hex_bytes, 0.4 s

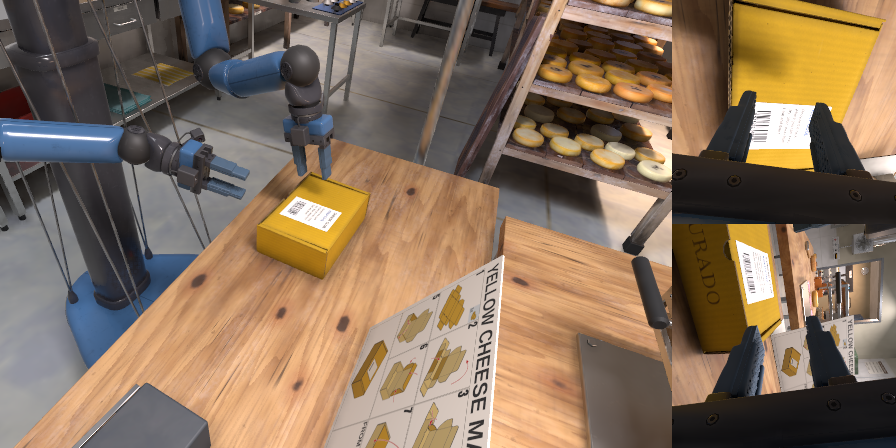R -134 506 716, 97 18 -17, 17 -98 -3, 40. L 16 501 787, 22 97 -10, 88 -24 -42, 50. Base. Camera 643, 8 63 77, 99 -13 0

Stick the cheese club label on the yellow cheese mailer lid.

done
